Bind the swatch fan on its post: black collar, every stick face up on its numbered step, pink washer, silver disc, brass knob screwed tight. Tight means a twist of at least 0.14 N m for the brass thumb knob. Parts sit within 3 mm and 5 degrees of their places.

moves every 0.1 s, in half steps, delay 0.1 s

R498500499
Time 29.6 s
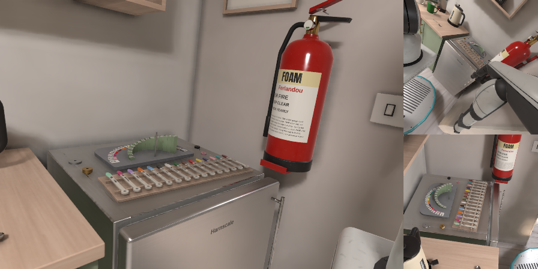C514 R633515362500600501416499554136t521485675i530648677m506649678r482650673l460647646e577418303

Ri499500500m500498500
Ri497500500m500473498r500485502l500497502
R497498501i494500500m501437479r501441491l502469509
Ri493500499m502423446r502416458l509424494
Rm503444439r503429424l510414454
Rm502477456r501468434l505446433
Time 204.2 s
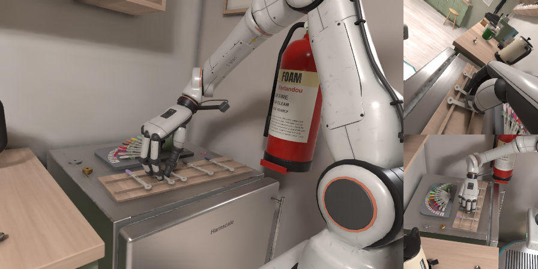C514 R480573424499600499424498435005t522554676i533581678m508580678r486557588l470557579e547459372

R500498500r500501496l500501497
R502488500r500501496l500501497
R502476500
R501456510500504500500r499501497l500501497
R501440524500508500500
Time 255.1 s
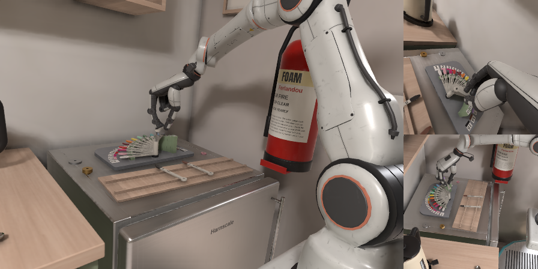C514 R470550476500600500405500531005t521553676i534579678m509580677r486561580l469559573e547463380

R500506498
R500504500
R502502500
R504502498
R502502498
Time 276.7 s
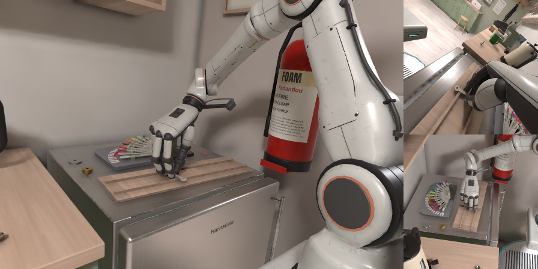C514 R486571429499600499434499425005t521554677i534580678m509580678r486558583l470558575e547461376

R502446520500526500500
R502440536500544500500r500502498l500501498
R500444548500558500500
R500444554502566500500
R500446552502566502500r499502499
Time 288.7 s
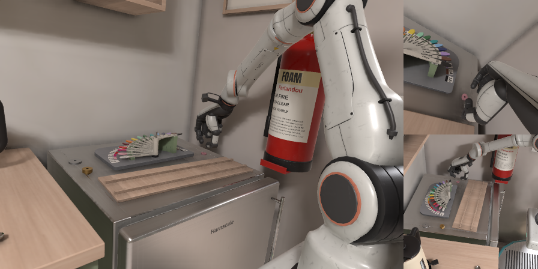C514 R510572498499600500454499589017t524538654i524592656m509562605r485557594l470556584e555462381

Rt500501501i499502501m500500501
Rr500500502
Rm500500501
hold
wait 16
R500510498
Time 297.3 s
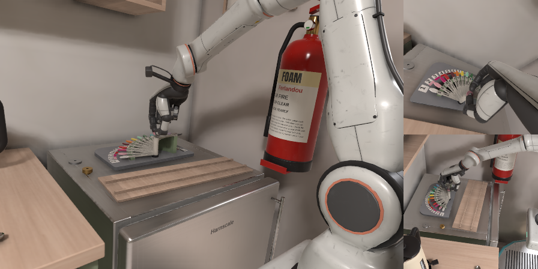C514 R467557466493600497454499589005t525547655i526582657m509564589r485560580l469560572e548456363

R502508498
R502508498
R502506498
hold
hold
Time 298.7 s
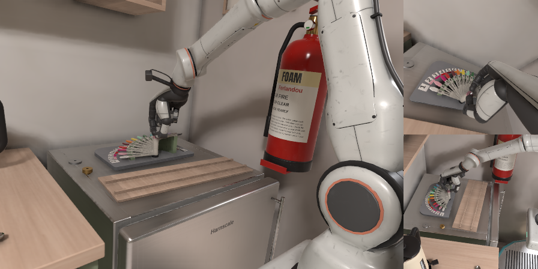C514 R467559466493600497454499589007t525546655i526584657m509564589r485560580l469560572e548456364

Rt500497500m500499508r500498509l501497507
Rm500499508r500497509l502495506
Rm500500508r500500504l501498506
Rm500499508r500500503l500501504
Rt500501500m500500503r500500503l500501504
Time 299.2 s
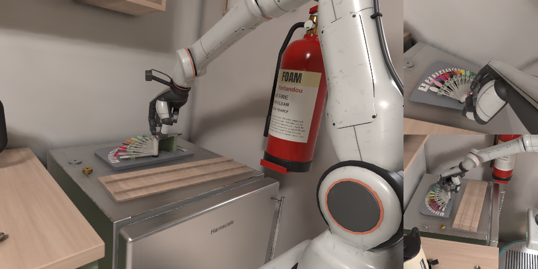C514 R467559466493600497454499589013t524542655i525590657m509562600r486557589l469556580e548456364

Rm500500503
Rr500500503
Rl501499501
Rr500500502
Rm500500501
R502490498t499495500i499505500
R502476498t499488501i499511499
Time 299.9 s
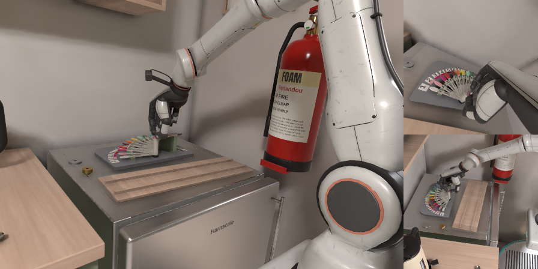C514 R467559466493600497454499589012t525543655i525591657m509562605r486557594l470556584e548456364

R485472492t499489501
R454482481500500498500t499494500
R419500466t500499499
R394518455500500496500t500500499
R383528450502500496500
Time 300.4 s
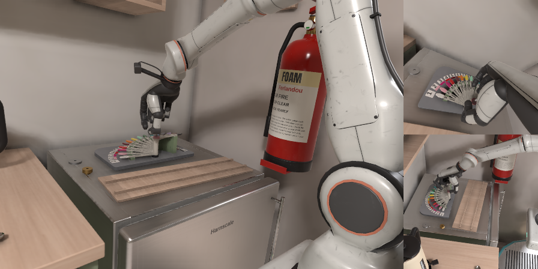C514 R455556461494600497454500589028t523532655i524601656m509562605r486557594l470556584e542458364

R375530447502498496500
R375530447502498498500
R377530449502500498500
R391528453504500498500
R404526459
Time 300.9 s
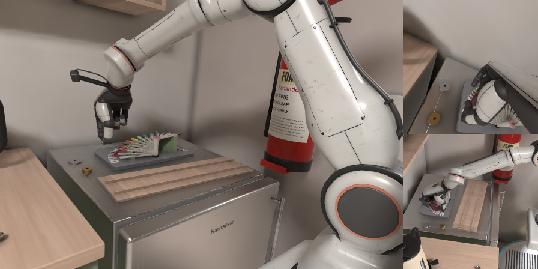C514 R422565447499600498454501589028t523532655i524601656m509562605r486557594l470556584e522468367

R431526470
R467526486
R492520497500500502500
hold
hold
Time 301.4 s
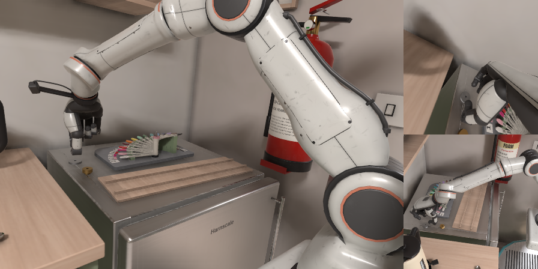C514 R409572442499600499454501589028t523532655i524601656m509562605r486557594l470556584e515473367

hold
R504498500
hold
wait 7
R504496500
hold
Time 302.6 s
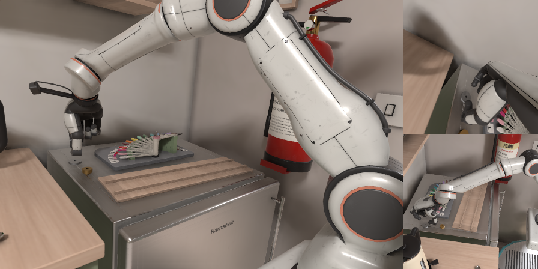C514 R409572442499600499453500589028t523532655i524601656m509562605r486557594l470556584e515473367

hold
hold
R502510500
R504522502
R504534502
R504538502
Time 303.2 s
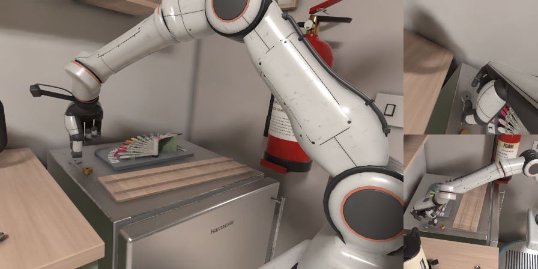C514 R409575442499600499453500589028t523532655i524601656m509562605r486557594l470556584e514474368

R504532500
R504516500
R502504500
hold
R502502498i499500501
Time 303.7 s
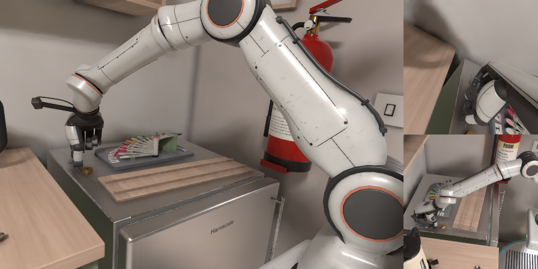C514 R410581443499600499454500589028t523532655i524601655m509562605r486557594l470556584e513476369

Rt501505500i500498501
Rt501508500i500495501
hold
Ri500496501
Ri500496501
Rt500501500i500496501
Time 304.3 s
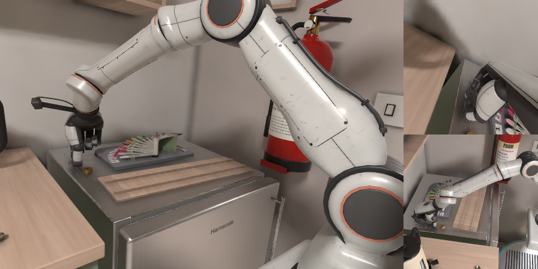C514 R409581443498600499454500589018t524539655i524596656m509562605r486557594l470556584e513476369

Rt500501500i500495500
Rt500502500i500495500
Rt500498500i500499500
Rt500501499i500498499m500500499r500501499l500500499
Rt500503499m500500496r500501496l500501497
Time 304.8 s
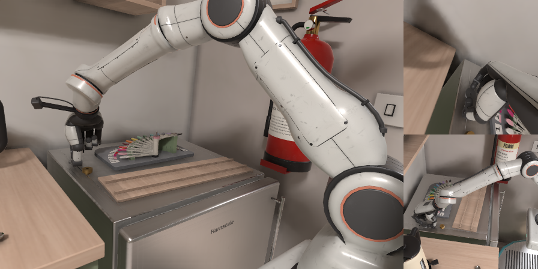C514 R409581443498600499454500589016t524539655i524592656m509562605r486557594l470556584e513476369

Ri500497500m500499495r500500496l501500496
Rm500500495r500500496l501501496
Rt501504499m500500496r500501496l501501497
Rm500501497
Ri501497499
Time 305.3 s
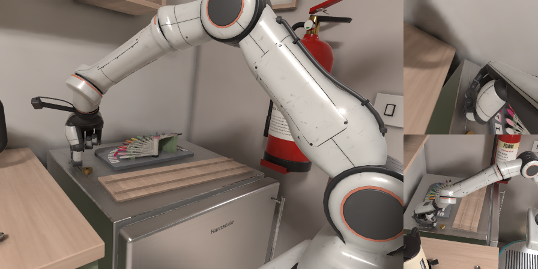C514 R409581443498600499454500589015t524540655i524591656m509562599r486558588l470557579e513476369

R504498498
R504496498
R502494498
R502492500
R502492500
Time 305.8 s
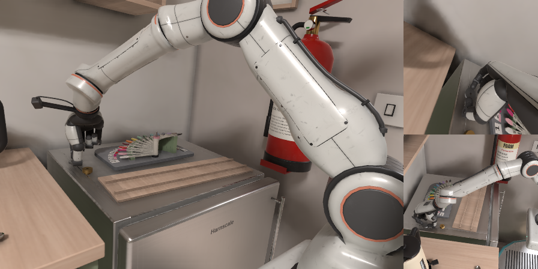C514 R410580442499600499454500589015t524541655i525591656m509562598r486558587l470557579e513475369

R502492500t500505498i500496499m500500498r500501498l500500499
R502492500i500495499m500500497r500501497l500500498
R502490500t500506498m500500497l500501497
R502484500t501506498i501493498m500501497r499501497l500501497
R506474501t501507498i501492497m500501497r499501497
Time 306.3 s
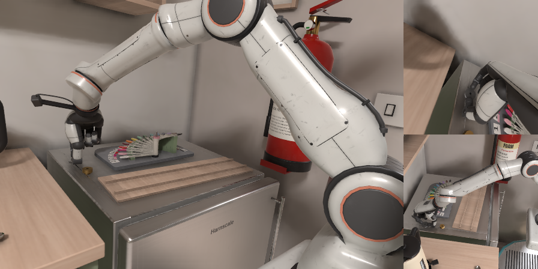C514 R410579443499600499454500589014t524541654i524591657m509562594r486559584l469558576e514475369

R521458507t501508497m500501497r500501497l500501498
R543446515500500502500
R569438526498500504500m500500498r500502498l500501498
R589436535498500504500
R600432538495500505500
